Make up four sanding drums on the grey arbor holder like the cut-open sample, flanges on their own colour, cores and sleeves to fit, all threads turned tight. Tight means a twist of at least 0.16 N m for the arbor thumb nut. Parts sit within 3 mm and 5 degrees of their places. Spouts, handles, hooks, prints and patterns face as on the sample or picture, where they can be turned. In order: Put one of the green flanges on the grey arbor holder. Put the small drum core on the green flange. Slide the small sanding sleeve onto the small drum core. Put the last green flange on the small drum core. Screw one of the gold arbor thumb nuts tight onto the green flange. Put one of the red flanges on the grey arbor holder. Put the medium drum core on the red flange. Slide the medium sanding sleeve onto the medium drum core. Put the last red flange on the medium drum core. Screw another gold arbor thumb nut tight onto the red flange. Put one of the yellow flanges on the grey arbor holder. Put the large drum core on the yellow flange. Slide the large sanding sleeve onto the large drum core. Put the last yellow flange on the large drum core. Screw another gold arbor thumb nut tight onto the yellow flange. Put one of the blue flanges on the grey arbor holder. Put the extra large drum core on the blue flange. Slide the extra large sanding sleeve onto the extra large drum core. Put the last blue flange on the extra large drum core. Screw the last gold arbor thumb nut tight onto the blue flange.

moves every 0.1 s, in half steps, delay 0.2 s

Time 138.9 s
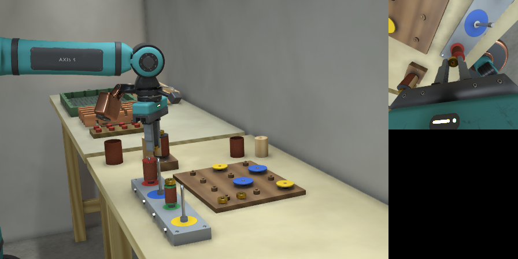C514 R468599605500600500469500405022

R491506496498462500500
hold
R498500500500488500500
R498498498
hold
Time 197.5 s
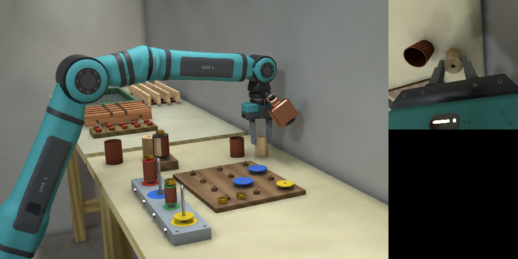C514 R546616677500600500596500529039

R449458378500490500500
R446462373500488500500
R445464371500488500500
R445466371500488500500
R445466369498488500500
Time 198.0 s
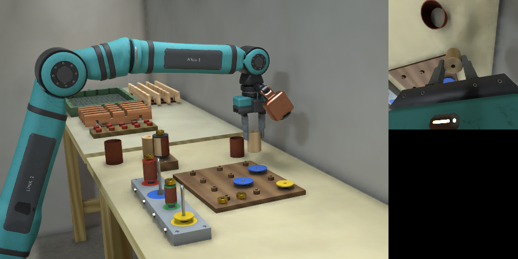C514 R537608655500600500593500536039

R445468369498488500500
R445470369498488500500
R445470369500488500500
R445470369500490500500
R445470369500490500500
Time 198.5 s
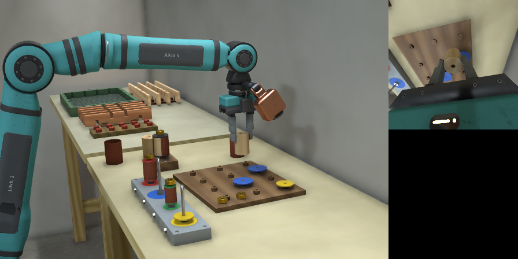C514 R526602628500600500590500544039

R445472369498490500500
R445472369498488500500
R445472371498488498500
R445474371498488500500
R445474371498488500500
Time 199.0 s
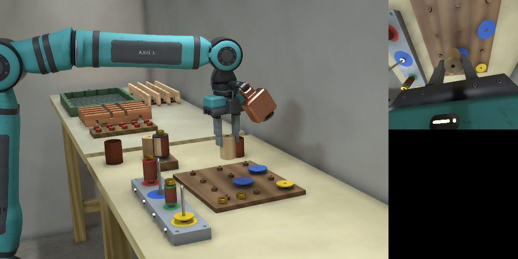C514 R515596600500600501586500551039

R445474369498488500500
R445474369498488500500
R445474369498488500500
R445476369498488500500
R445478369498488500500
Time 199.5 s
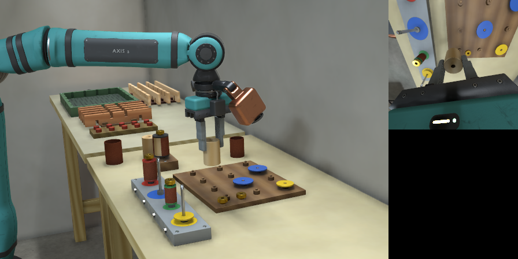C514 R504591573500600500581500558039

R445480371500488500500
R449484378500490500500
R454490391498490500500
R463498416
R473502442498494500500
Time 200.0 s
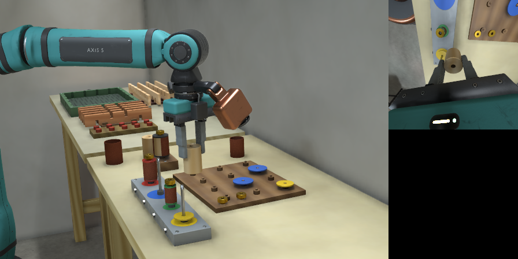C514 R494588547500600501576499565039

R485504468
hold
hold
hold
hold
